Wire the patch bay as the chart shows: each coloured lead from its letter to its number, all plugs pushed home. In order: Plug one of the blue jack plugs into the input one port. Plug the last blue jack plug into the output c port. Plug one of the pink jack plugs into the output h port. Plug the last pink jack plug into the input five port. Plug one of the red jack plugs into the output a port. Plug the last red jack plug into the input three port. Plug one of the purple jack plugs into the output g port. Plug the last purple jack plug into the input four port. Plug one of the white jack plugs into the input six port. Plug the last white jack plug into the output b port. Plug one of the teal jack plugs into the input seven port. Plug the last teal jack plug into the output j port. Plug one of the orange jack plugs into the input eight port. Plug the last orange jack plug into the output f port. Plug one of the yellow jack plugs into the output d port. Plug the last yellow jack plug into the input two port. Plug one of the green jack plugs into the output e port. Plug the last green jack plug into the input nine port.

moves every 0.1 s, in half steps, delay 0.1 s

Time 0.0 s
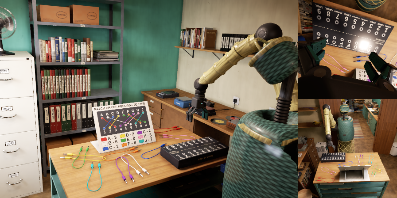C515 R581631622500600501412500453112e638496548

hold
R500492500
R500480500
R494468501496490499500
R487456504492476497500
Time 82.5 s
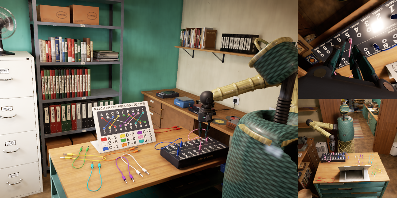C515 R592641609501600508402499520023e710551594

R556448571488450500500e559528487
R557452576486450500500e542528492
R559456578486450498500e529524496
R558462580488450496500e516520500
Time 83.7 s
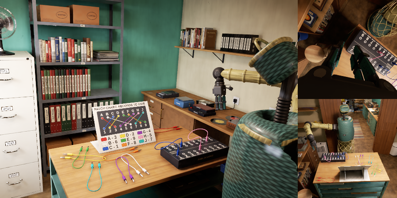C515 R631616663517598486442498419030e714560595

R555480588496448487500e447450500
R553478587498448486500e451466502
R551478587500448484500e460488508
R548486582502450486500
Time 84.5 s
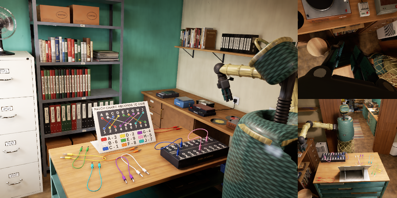C515 R653609697539592502508498400030e700553598

R509496518503490496500
R503498509
R498498502502498498500
hold
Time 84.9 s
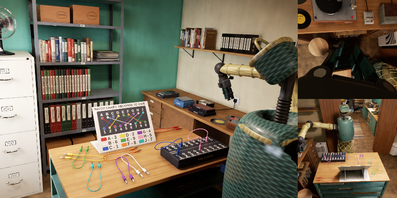C515 R655609701541591505516499401030e699553598

hold
B500500502
B500500511
B500500526
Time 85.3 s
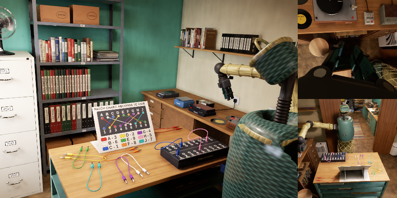C515 R653609701541591506517499401030e697553599

R492498499 B500500542
R490498498 B500500555
R490498496 B500500562
R494498497 B500500564
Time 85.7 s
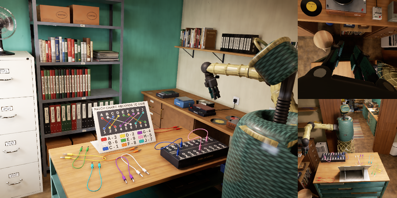C515 R616609702540591512530499405030e671553609

B500500562
B500500553
B500500541
R504498499 B500500525
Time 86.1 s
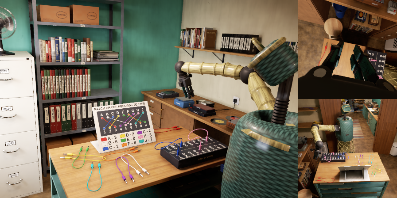C515 R571609697538591518546499411030e644553614

R506498499
R508498499
Re510508504
hold
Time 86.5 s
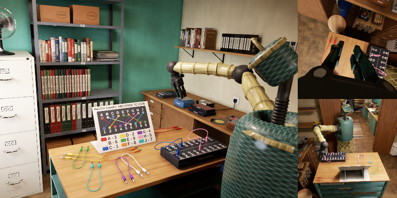C515 R565609696537591520549499413030e642553615

hold
hold
hold
R500500500
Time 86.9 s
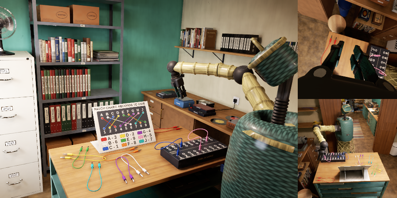C515 R564608695537591520549499413030e642554615

hold
hold
R500488498
R500474500502500500500
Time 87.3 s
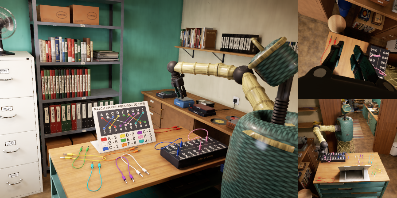C515 R565609696537591520549499413030e642553615

R496458512505500495500
R493452531508500487500
R484466562514500476500
R480488590519500467500e369528494
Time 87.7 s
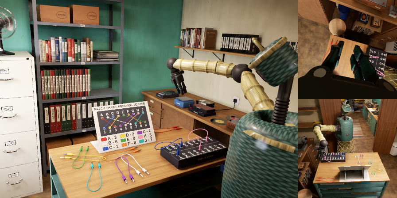C515 R564600701542588523549500413030e630551613

R476514600522500463500e355558496
R479538594522500465500e359580494
R485566569516498474500e399584498
R492594541511498483500e444578505
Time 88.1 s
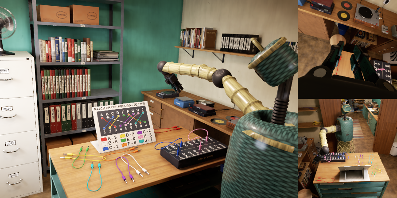C515 R560605721562571533548499412030e602567612

R498610526508498489500e474568510
R497616518e488560510
R496616510e494556511
R497614506502500498500e495560507
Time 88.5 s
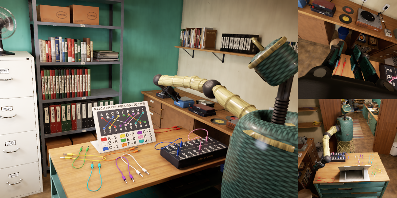C515 R559630727567565536548499412030e597582614

R499614504e491562505
R500614502e493564505
R500604500
R500590500
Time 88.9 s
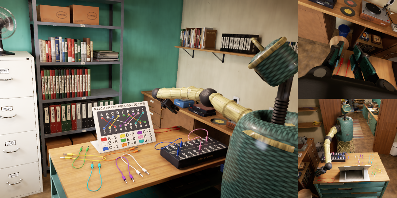C515 R558655727567565536548499412030e594596615

R498572500
R498556498
R498538498
R500520500
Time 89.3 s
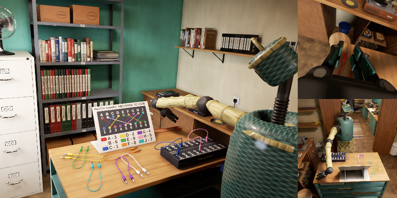C515 R558671728567564536548499412030e592605614

R498508498
hold
hold
R500498500
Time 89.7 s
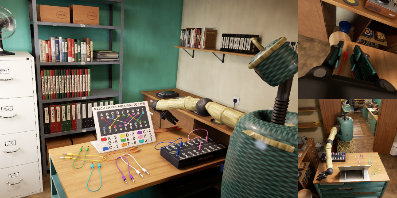C515 R558673727567565537548500412031e591606614

hold
hold
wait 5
R502498498
R506500501
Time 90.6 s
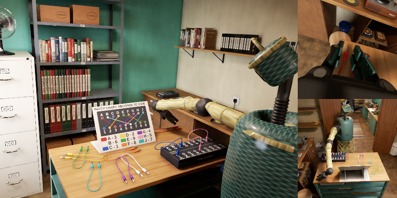C515 R558673728567565537548500412031e591606614

R508504501
R508506499
R508504499
R510502500
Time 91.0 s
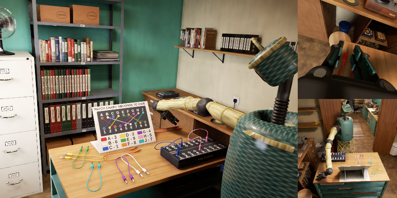C515 R560674728567565537548500412030e593606615

R508504499
R504508501
R500510500
R500510498502500498500
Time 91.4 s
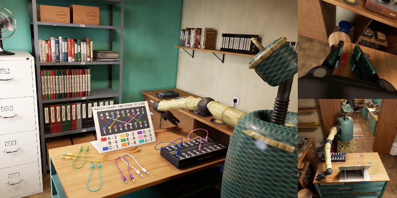C515 R561675728567565537548500412030e594606615

R500510498
R500508498
R498510500
R498510500
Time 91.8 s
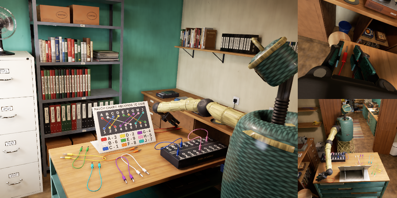C515 R562678728567564537548500412031e593608615

R498508498
R500508498
R500510498
R500510500
